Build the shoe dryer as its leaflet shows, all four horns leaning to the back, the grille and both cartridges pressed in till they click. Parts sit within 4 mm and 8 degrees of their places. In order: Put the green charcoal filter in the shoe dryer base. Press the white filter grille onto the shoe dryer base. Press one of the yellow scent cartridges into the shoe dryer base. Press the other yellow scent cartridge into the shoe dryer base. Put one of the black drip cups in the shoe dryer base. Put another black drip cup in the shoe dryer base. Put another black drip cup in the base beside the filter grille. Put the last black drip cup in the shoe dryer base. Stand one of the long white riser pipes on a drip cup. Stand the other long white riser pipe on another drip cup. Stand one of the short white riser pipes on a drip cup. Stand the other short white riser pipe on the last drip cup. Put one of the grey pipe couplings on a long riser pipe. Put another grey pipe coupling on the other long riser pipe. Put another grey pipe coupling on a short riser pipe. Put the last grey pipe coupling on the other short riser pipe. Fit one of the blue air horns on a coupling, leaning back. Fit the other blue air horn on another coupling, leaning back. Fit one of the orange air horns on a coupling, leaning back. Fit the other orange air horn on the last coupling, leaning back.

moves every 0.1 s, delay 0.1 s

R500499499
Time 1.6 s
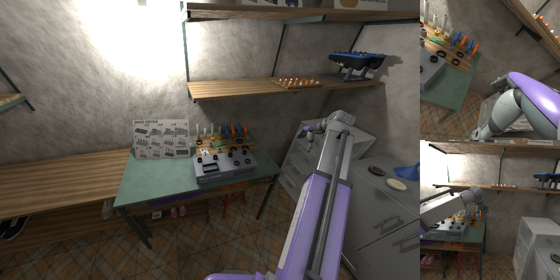C536 R632618405500600500502500600093t515490622i521603619m504605623r487605619l472601598e621576358

hold
Ri501500500r500493502l500498501
Ri502500500m501500500r500464501l501481507
Rm502500500r501442485l504457503
Rm502500500r503439464l509440482
Ri501500500r504461462l509452467
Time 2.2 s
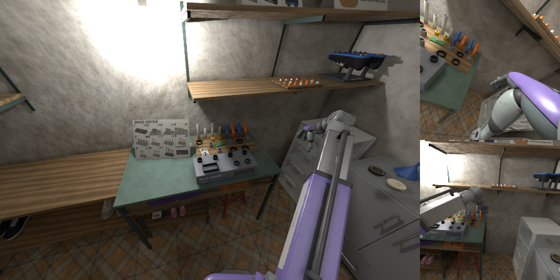C536 R632617405500600500502500600093t515490622i523603619m505605623r487571621l473582605e621576358

Rr503484472l507474470
Rr501497489l503492484
Rr500499495
Rr500499497l501499498 B502498500
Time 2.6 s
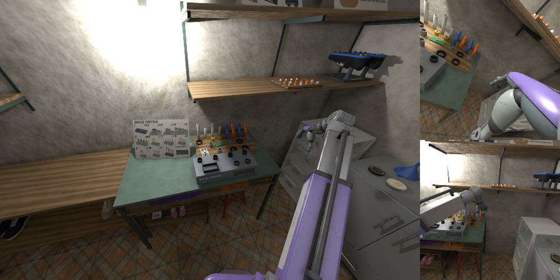C536 R632617405500600500502500600093t515490622i524603619m506605623r491532581l481533573e621576358

B507492500
B513485500
B519477500
Rr500500499 B525470500
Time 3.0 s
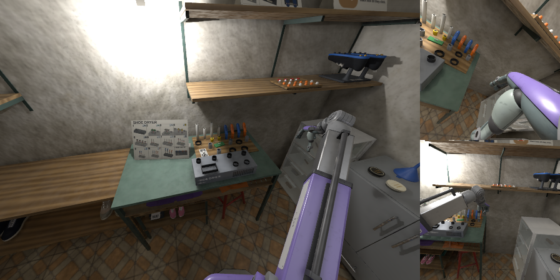C537 R628622401500600500503500600093t515490622i524603619m506605623r491531579l482532571e619580355

B532463500
B537458500
B539454500
B543449500
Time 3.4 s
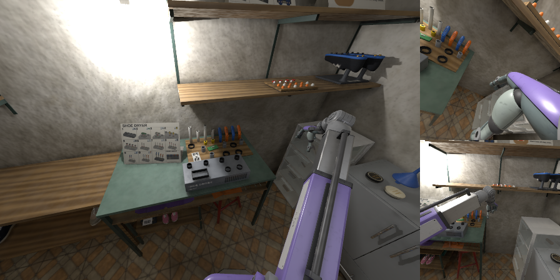C537 R634619405500600500503500600093t515490622i524603619m506605623r491531579l482532571e623578358

B544448500
B546446500
B545447500
B544448500
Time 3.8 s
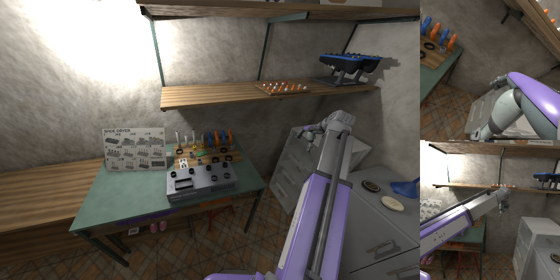C537 R628619401500600500503500600093t515490622i524603619m506605623r491531579l482532571e620577356

B542451499
R499499499 B538455499
B534460500
B530466500
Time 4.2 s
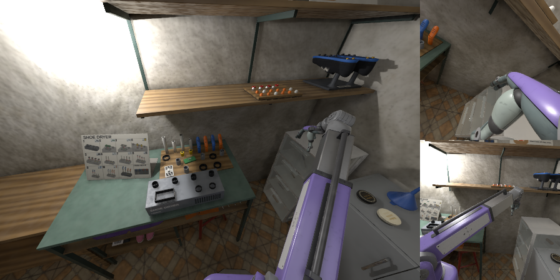C536 R632619403500600500504500600093t515490622i524603619m506605623r491531579l482532571e620577356

B524472500
B517480500
B510488500
B505495500
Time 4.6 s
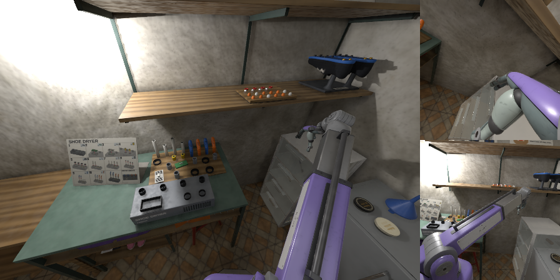C538 R630622402500600500503500600093t515490622i524603619m506605623r491531579l482532571e619580354

hold
hold
hold
hold
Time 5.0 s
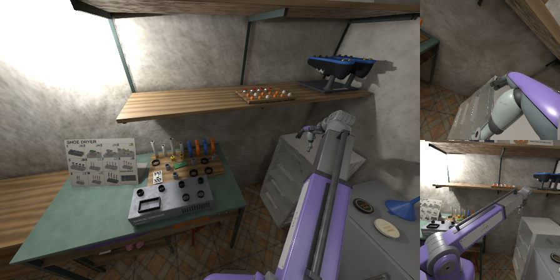C537 R624620401500600500503500600093t515490622i524603619m506605623r491531579l482532571e613579354

R500497499
R500492499e500493500
R500486499e500486500
R500479499e500480500
